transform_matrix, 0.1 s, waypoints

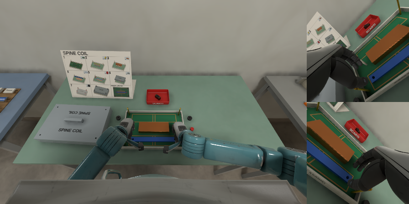R 332 -114 70, 0 0 -100, 100 0 0, 34, tips 16 22 124, 24 70 125, 7 71 125. L 332 110 101, 0 0 -100, -100 1 0, 34, tips 15 -22 124, 24 -71 125, 7 -71 125. Base. Head 0 53. Camera 101 -1 668, 60 0 -80, 0 -100 0
right matrix: 0.000 1.000 0.002 0.332 1.000 0.000 -0.002 -0.114 -0.002 0.002 -1.000 0.070; gripper: 0.034; thumb: 0.016 0.022 0.124; index: 0.024 0.070 0.125; middle: 0.007 0.071 0.125
left matrix: -0.006 -1.000 -0.002 0.332 -1.000 0.006 0.003 0.110 -0.003 0.002 -1.000 0.101; gripper: 0.034; thumb: 0.015 -0.022 0.124; index: 0.024 -0.071 0.125; middle: 0.007 -0.071 0.125
base: 0.000 0.000 0.000
head: 0.001 0.932

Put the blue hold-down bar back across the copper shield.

right matrix: 0.001 1.000 0.002 0.332 1.000 -0.001 -0.004 -0.114 -0.004 0.002 -1.000 0.058; thumb: 0.015 0.022 0.124; index: 0.024 0.071 0.125; middle: 0.007 0.072 0.125
left matrix: -0.010 -1.000 0.000 0.331 -1.000 0.010 -0.001 0.109 0.001 0.000 -1.000 0.057; index: 0.024 -0.072 0.126
head: -0.011 0.938
